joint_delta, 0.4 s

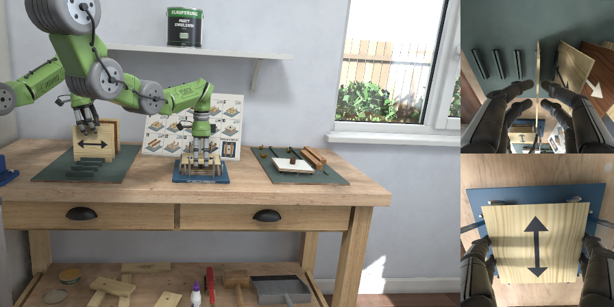R joints 12 27 32 38 38 -118 5, 617 -314 933, 0 -2 -100, 92 38 -1, 126, tips 18 -77 144, 18 76 145, -18 76 145, -18 -77 145. L joints -6 -10 62 64 67 -138 -93, 521 92 1015, 10 -24 -97, 92 39 0, 10, tips 18 13 147, 18 -13 147, -18 -15 146, -18 14 147. Torso joints 810. Base. Camera -593 -786 1323, 92 27 -27, 30 -95 6

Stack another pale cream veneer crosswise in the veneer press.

R500512474492483531484496t500508503i500487505m500487504r500515505 L500500499501499501499490t500492500i500509500m500506500r500491500 B500500500
